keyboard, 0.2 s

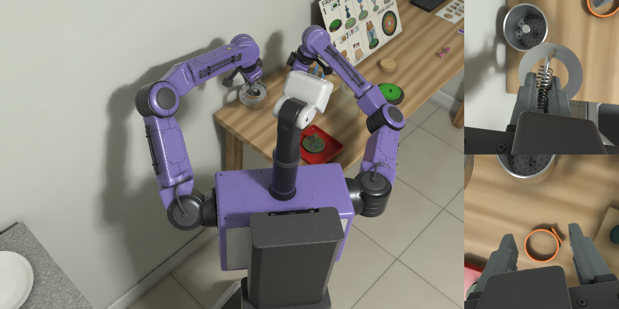R 196 1172 1322, -30 95 11, 30 -1 95, 60. L 58 1117 1260, 13 92 36, 58 23 -79, 14. Base. Camera 1302, 0 76 65, 100 0 0

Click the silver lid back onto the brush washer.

R> d33 r2 s10 q6 L> d13 f11 w29 i1 q4 l2 x14
